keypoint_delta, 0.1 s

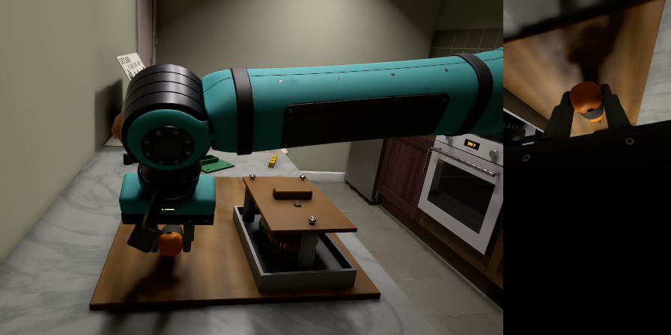R -92 275 449, -6 90 43, -99 0 -15, 35. Camera 334, 3 32 95, 100 -9 0

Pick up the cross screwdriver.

R486424570507524415517523419
